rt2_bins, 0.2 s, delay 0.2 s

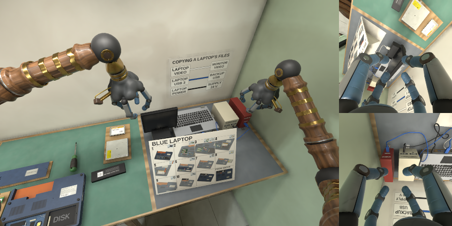R 745 -450 263, 33 2 -94, 47 86 18, 60, tips 0 -40 179, 39 0 179, 0 40 179, -40 0 179. L 598 148 378, 12 -13 -98, 1 99 -13, 52, tips 0 36 179, 36 0 179, 0 -36 179, -36 0 179. Base. Camera 117 -1 865, 68 0 -73, 0 -100 0

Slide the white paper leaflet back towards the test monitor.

1 128 128 128 128 128 128 176 128 128 128 128 128 128 128 128 128 128 128 128 128 128 128 128 128 128 188 128 128 128 128 128 128 128 128 128 128 128 128 128 128 128
